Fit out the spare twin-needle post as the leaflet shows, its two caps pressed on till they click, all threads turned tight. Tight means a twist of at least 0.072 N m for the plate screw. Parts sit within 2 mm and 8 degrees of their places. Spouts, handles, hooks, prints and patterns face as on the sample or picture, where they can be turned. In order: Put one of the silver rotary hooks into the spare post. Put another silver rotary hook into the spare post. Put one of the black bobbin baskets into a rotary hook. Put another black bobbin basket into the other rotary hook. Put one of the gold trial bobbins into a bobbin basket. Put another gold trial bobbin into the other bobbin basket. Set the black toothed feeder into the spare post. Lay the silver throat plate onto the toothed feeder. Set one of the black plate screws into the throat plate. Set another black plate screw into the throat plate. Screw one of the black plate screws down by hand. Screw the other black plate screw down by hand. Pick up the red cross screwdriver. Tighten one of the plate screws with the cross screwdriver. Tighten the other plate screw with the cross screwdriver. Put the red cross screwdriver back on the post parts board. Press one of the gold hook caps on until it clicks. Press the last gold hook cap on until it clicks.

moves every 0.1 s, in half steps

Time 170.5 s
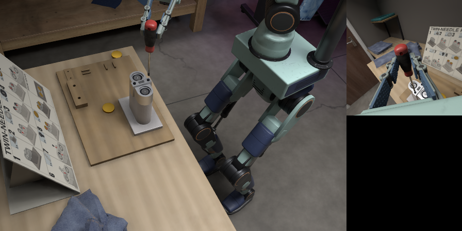C550 R501675472480527406402501521031e578597521

R469502491498452500500
R467504490498446500500
R466504486498444500500
R466504486499446502500
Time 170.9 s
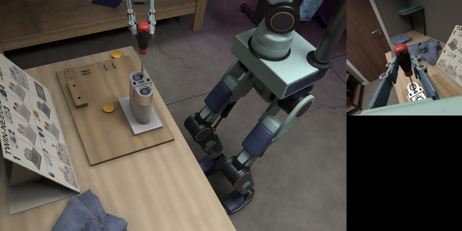C550 R494675469519527405402501481031e554609523

R470502487499452502500
R477502489498464500500
R486500493498476500500e455544503
R493498496e479522507
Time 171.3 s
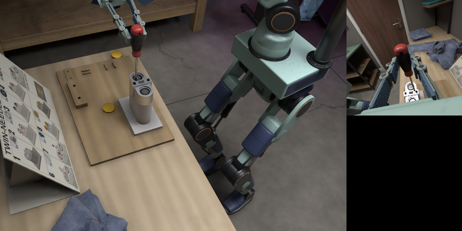C550 R489676467546526415412501453031e538622522

R498498500e495504505
hold
R500500500500500500500
hold
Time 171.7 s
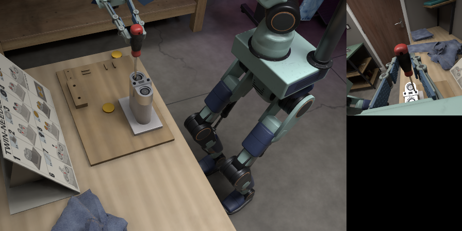C550 R489676467546526415412501452031e537623523

hold
R498504500498500500500
R496510499496500501500
R496512499
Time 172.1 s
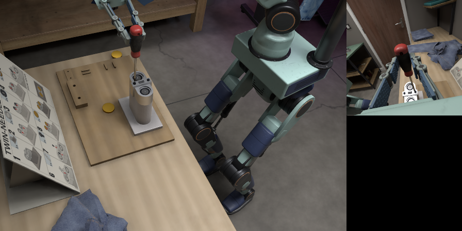C550 R489677467546526415412500452031e536624523

R500508500
R500506500
R500506500
R500508500
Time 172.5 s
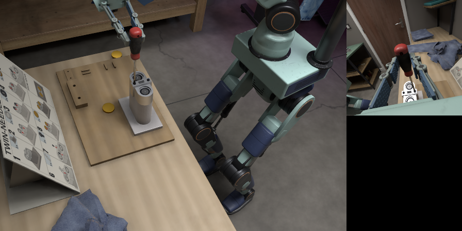C550 R489679467546525415412500452031e536624523

R500508500
hold
hold
R502508500502516500500
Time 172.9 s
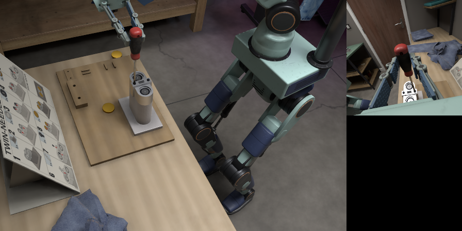C550 R489679467546525415412499452031e536624523

R504510501502530500500
R505510503500538502500
R504510501502538500500
R504510499504538499500
